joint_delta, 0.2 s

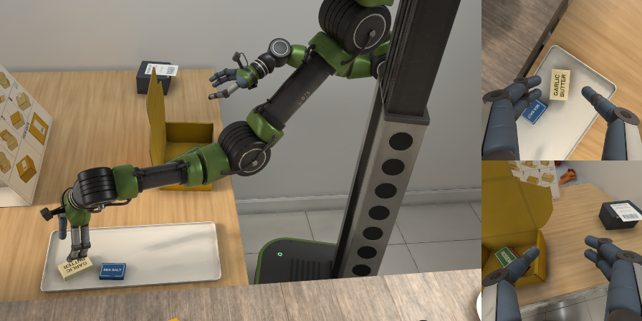R joints -4 -34 131 56 -51 47, 439 -121 170, 88 7 -47, 8 -100 0, 69, tips 0 -44 145, 12 43 147, -12 43 147. L joints 32 35 60 38 -73 90, 683 526 96, 23 20 -95, 67 -74 1, 62, tips 0 40 145, 12 -39 147, -12 -39 147. Torso joints 721. Base. Camera 212 1328 1096, 7 -77 -64, -99 -13 5

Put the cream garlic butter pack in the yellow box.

R500500500500500501501t500500500i500500500m500501500 L502499425516557452501t500500500i500500500 B500500500
